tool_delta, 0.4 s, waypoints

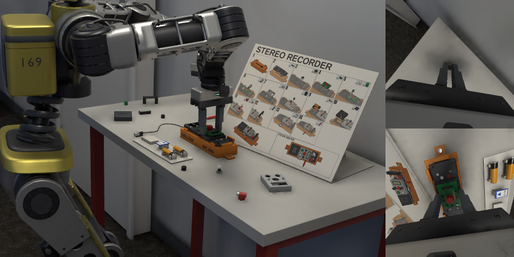R 74 560 1609, 1 100 0, -84 1 -55, 43. L 84 597 2096, 10 97 20, 89 0 -45, 11. Base. Camera 615, 1 33 94, 100 -4 0

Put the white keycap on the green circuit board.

R500500500500500500515 L500500500500500500495 B500500500
